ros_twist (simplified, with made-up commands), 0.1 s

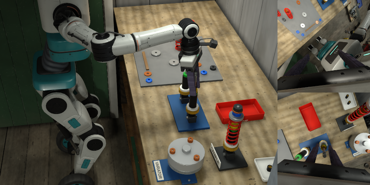R 504 -524 175, 15 -9 -98, -53 -85 0, 42. L 276 92 467, -28 -31 -91, -51 -76 42, 128. Base. Camera 76 -1685 1124, 14 77 -62, 98 -18 -1

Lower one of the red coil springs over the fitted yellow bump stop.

right_twist: {linear: {x: -0.060, y: 0.040, z: 0.010}, angular: {x: 0.00, y: 0.00, z: 0.00}}
right_gripper: {position: 0.042}
left_twist: {linear: {x: 0.000, y: 0.000, z: 0.000}, angular: {x: 0.00, y: 0.00, z: 0.00}}
left_gripper: {position: 0.128}
cmd_vel: {linear: {x: 0.000, y: 0.000}, angular: {z: 0.00}}
